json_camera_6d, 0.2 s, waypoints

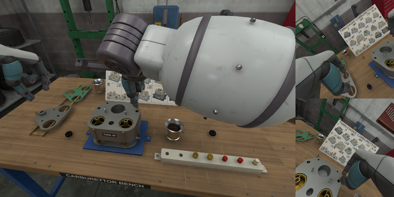R -41 3 481, 2 77 64, 12 -64 76, 0, tips 21 44 153, 25 69 155, 9 56 79. L -366 -27 453, 0 81 59, -19 58 -79, 23, tips 21 -28 154, 23 -88 155, 8 -54 93. Camera 1284, -1 -81 -59
{"right": {"position": [-0.041, 0.003, 0.481], "rotation": [-0.992, -0.062, 0.109, 0.123, -0.639, 0.759], "gripper": 0.000, "thumb": [0.021, 0.044, 0.153], "index": [0.025, 0.069, 0.155], "middle": [0.009, 0.056, 0.079]}, "left": {"position": [-0.366, -0.027, 0.453], "rotation": [0.982, 0.109, -0.155, -0.189, 0.577, -0.794], "gripper": 0.023, "thumb": [0.021, -0.028, 0.154], "index": [0.023, -0.088, 0.155], "middle": [0.008, -0.054, 0.093]}}

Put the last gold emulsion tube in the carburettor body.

{"right": {"position": [-0.040, 0.008, 0.485], "rotation": [-0.992, -0.061, 0.110, 0.124, -0.625, 0.771], "gripper": 0.000, "thumb": [0.022, 0.054, 0.149], "index": [0.026, 0.059, 0.151], "middle": [0.009, 0.056, 0.079]}, "left": {"position": [-0.366, -0.027, 0.453], "rotation": [0.982, 0.109, -0.155, -0.190, 0.577, -0.794], "gripper": 0.023, "thumb": [0.021, -0.028, 0.154], "index": [0.022, -0.088, 0.155], "middle": [0.008, -0.054, 0.093]}}
